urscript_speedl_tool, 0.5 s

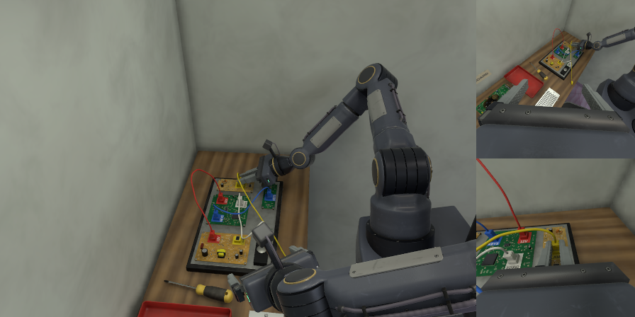R -38 939 1114, -87 47 14, 16 -1 99, 14. L 12 612 485, -23 61 76, 92 -13 38, 110. Base. Camera 1778, -3 61 79, 100 5 0

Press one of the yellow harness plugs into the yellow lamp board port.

speedl(in_tool([0.003, 0.000, -0.005, 0.01, 0.00, 0.00]), a=5) # right
rq_move(255) # right
speedl(in_tool([0.000, 0.001, 0.000, 0.00, 0.00, 0.00]), a=5) # left
rq_move(0) # left
set_base([0.000, 0.000, 0.000])
